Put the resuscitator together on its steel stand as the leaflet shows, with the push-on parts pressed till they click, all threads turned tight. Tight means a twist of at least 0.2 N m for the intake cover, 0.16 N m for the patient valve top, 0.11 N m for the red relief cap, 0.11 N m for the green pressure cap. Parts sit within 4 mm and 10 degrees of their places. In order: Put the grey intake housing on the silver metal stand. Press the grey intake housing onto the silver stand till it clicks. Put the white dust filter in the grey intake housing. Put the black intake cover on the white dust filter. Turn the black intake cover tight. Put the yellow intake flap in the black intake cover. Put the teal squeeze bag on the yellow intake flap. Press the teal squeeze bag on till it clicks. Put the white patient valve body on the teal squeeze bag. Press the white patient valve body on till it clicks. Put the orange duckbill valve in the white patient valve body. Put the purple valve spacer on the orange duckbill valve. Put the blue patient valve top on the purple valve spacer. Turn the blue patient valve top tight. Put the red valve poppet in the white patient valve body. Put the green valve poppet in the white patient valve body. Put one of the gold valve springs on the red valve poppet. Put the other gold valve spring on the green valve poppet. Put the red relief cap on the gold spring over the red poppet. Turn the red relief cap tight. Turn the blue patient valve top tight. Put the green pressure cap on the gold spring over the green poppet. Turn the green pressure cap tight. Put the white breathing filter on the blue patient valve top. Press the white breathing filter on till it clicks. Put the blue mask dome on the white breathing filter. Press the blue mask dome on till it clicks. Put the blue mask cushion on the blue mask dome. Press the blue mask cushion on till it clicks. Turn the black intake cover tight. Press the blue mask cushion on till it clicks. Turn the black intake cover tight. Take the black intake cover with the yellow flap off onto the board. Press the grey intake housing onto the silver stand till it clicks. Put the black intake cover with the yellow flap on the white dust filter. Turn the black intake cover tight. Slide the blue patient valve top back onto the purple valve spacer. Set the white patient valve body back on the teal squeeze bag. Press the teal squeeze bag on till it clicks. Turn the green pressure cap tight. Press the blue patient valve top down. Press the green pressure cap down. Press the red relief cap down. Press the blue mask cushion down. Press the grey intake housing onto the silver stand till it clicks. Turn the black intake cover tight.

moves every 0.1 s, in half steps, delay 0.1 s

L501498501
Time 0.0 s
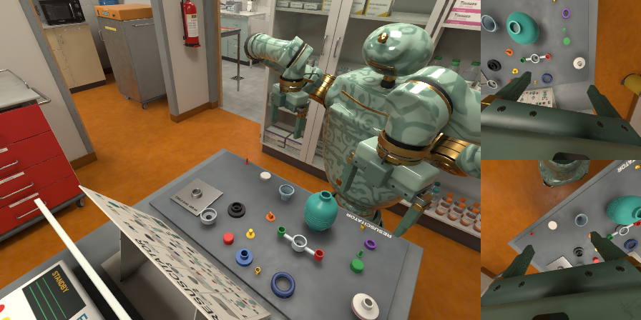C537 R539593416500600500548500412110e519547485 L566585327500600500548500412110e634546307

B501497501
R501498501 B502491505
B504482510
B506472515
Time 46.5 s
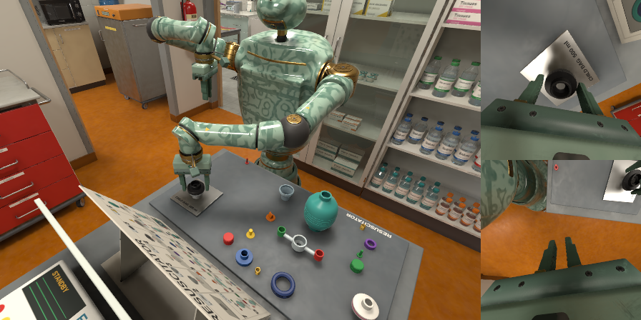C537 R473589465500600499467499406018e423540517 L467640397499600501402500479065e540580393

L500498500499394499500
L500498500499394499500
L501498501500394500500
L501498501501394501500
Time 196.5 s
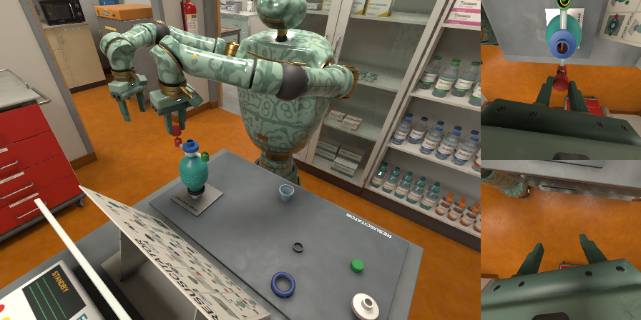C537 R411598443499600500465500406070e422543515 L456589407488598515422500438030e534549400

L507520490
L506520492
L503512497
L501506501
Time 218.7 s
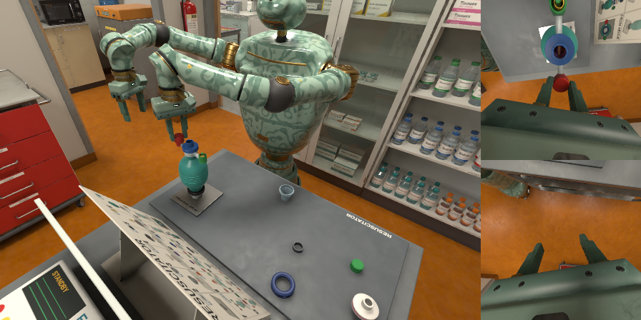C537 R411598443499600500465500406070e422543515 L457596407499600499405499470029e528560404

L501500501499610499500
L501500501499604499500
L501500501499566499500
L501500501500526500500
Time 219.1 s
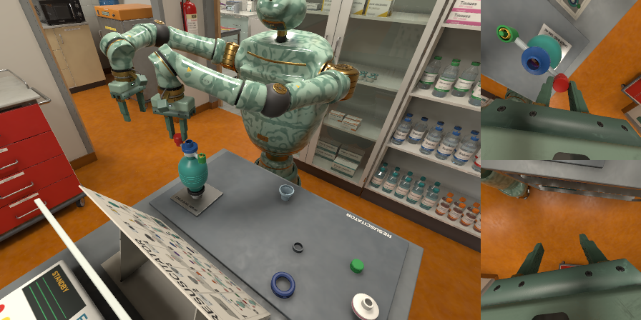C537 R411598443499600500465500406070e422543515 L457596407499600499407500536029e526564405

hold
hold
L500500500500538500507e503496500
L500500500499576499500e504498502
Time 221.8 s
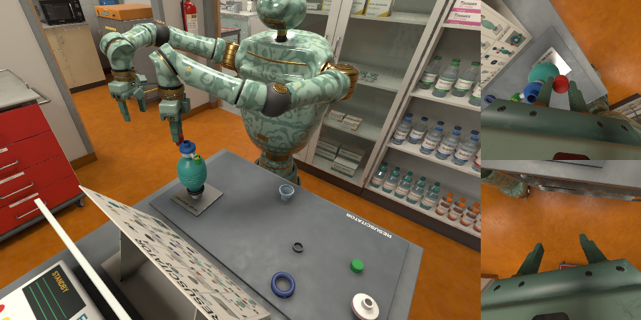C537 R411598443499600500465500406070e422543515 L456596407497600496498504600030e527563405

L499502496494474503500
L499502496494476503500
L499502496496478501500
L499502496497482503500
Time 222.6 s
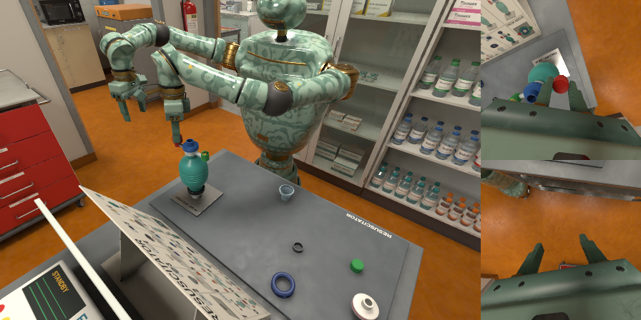C537 R411598443499600500465500406070e422543515 L456596406495600492475507597030e527563404

L501502499499498499500
hold
hold
L501502499499500501510
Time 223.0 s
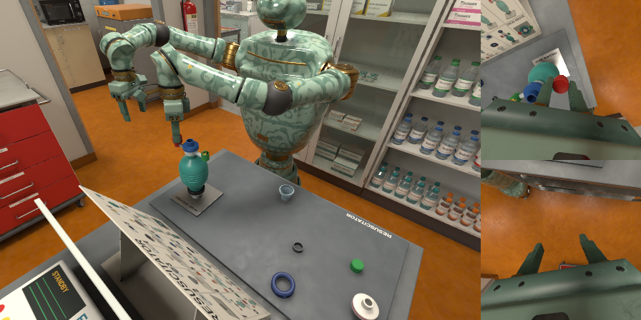C537 R411598443499600500465500406070e422543515 L456596406496600492474507596030e527562405

L501502499499500501508
hold
L501498501
hold
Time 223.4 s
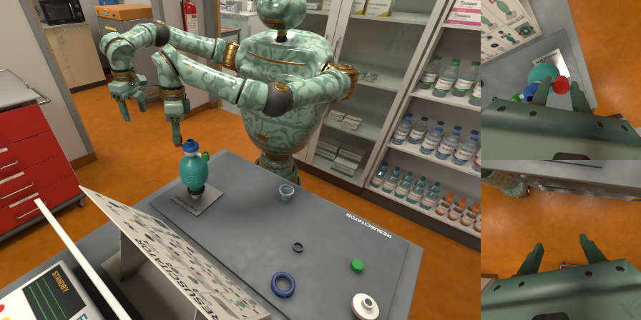C537 R411598443499600500465500406070e422543515 L456596406495600491474507596038e528563404

hold
L501496501
L501486501
L503474500
L510462493503500497500
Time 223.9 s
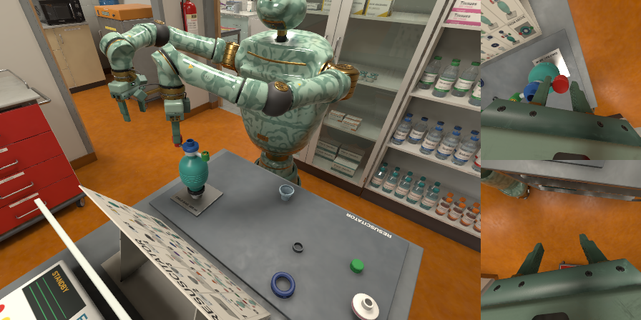C537 R411598443499600500465500406070e422543515 L456595406495600491474507596038e528561404

L523458486506500497500
L539476474510498496500
L550502466511498495500
L546520467509500495500
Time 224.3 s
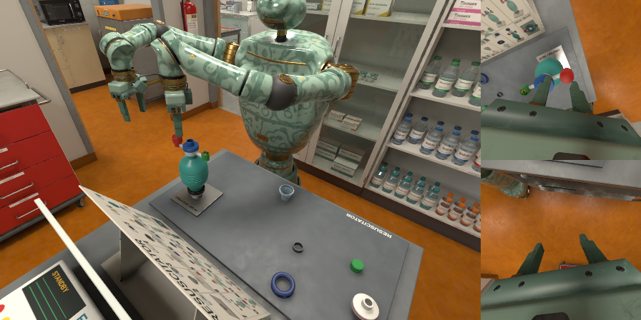C537 R411598443499600500465500406070e422543515 L461589402498600496474503596038e532558399

L535526478506500497500
L519524491
L509520497501500499500
L501512501
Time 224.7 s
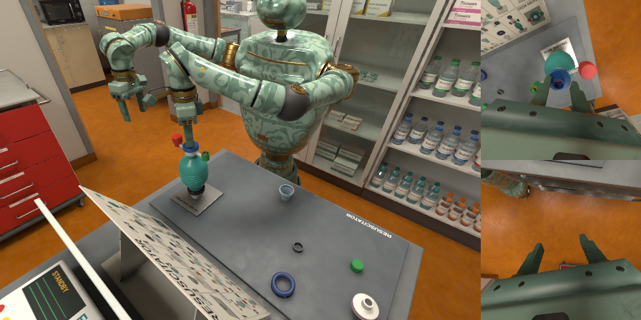C537 R411598443499600500465500406070e422543515 L467594398499600500474500596038e537562394

hold
hold
hold
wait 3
L500498500500500500492
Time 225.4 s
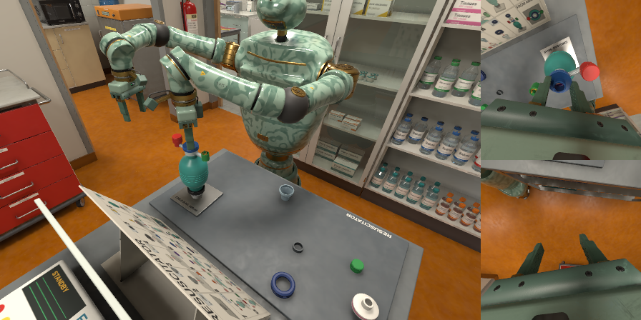C537 R411598443499600500465500406070e422543515 L467595398500600500474500597038e536562395

hold
hold
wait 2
L503498500501500501500
L504500499
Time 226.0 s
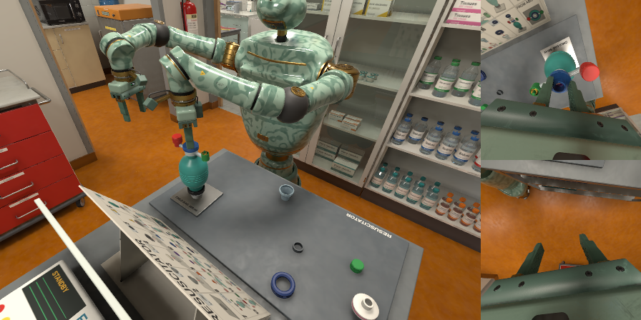C537 R411598443499600500465500406070e422543515 L467595398500600500474500597030e536562395

L504504499
L501506499
hold
hold
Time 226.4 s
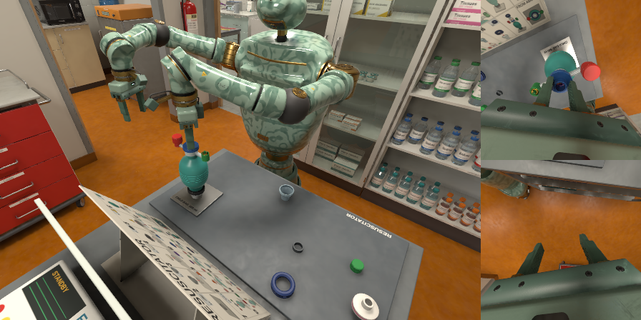C537 R411598443499600500465500406070e422543515 L467595397499600500474499597030e537563394

hold
L500510500
L500518500501500499500
L500524497
L499528496
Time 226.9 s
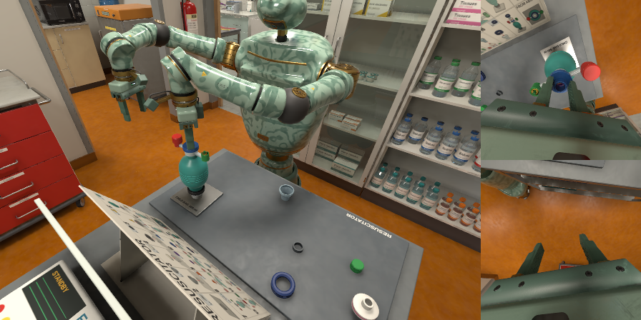C537 R411598443499600500465500406070e422543515 L467595397499600501474499597030e537563394

L499530496
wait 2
L500528497
L500522497
L501516499
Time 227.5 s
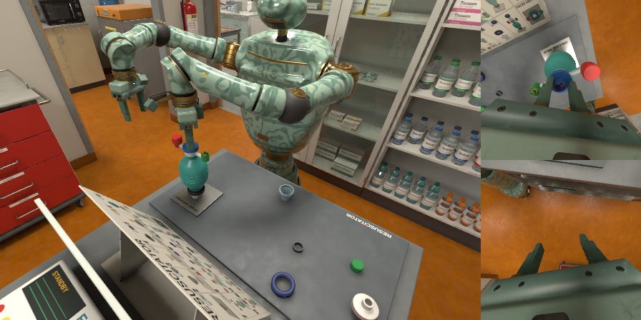C537 R411598443499600500465500406070e422543515 L467596397499600501474499597030e537563394

L500508500
L500504500
L501502501
L501502501
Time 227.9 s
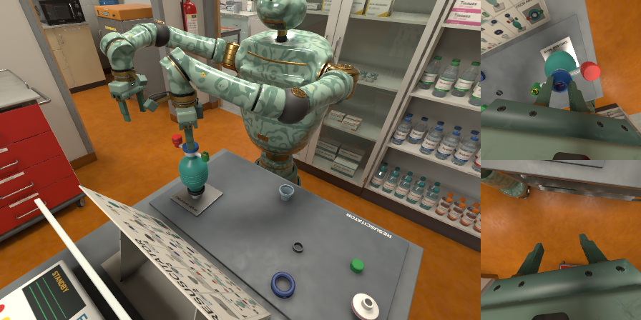C537 R411598443499600500465500406070e422543515 L467595397500600501474499597030e537563394

hold
hold
L500502500500508500500
L500502500500514500500
hold
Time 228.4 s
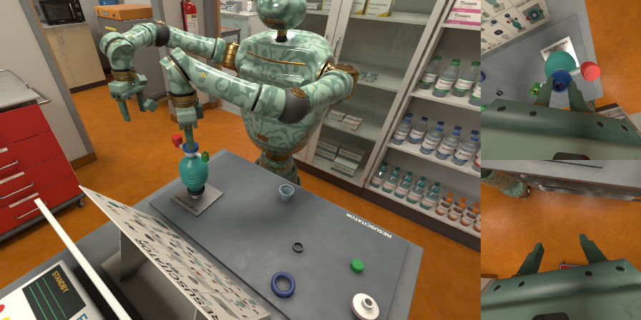C537 R411598443499600500465500406070e422543515 L467595397500600501477499597030e536563394

L501502501500504500500
hold
hold
hold
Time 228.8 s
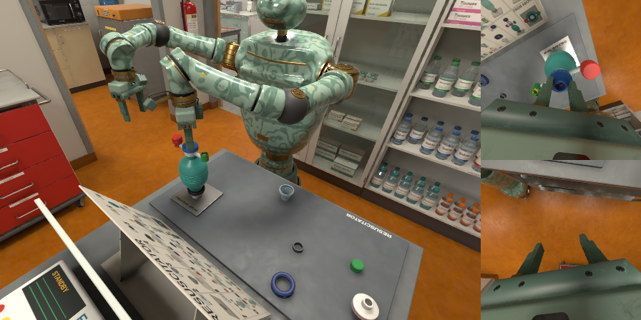C537 R411598443499600500465500406070e422543515 L467595397500600501480499598030e536563394

hold
hold
L500500500
L500496500
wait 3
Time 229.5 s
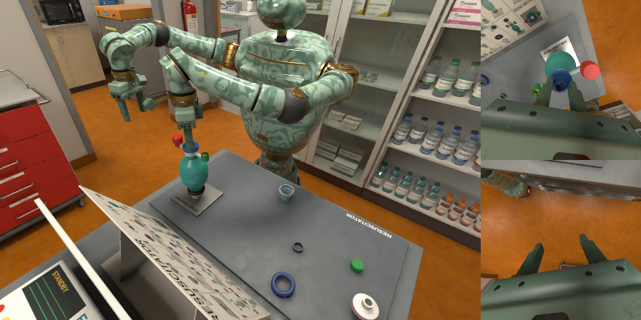C537 R411598443499600500465500406070e422543515 L467595397500600501480499598030e536563395

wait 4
L501498501500500500497
L503498503
L503498503500500500497
hold
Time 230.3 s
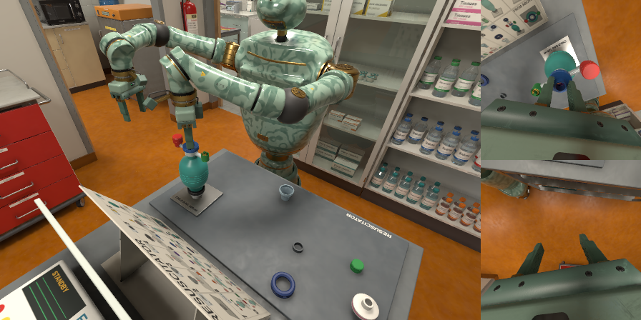C537 R411598443499600500465500406070e422543515 L467595398500600501480499598024e537563394

L501498499500500500497
hold
hold
hold
L501498501499492501500
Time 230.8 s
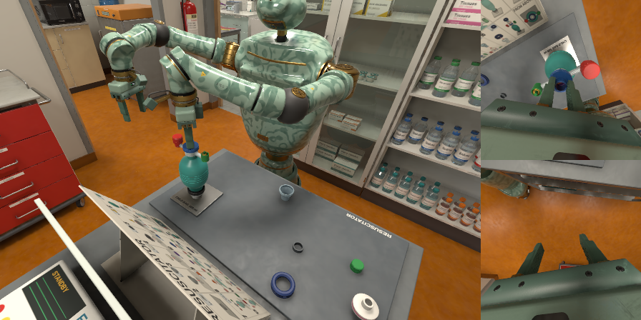C537 R411598443499600500465500406070e422543515 L468595397500600501480499598022e537563394

L501498501499486501496
L501498501500488500509
hold
hold
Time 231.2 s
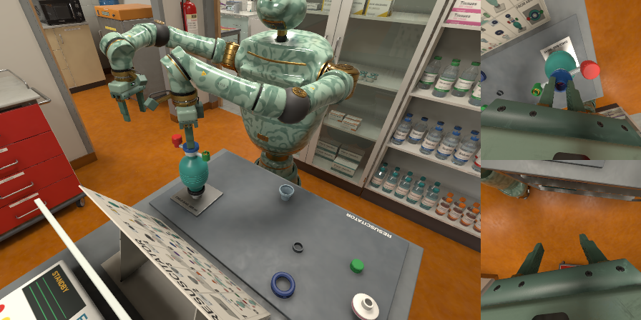C537 R411598443499600500465500406070e422543515 L468595397500600501474499596022e537562394

hold
hold
hold
hold
L501498501500500500507
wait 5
L501496501
L501490501
L501482501
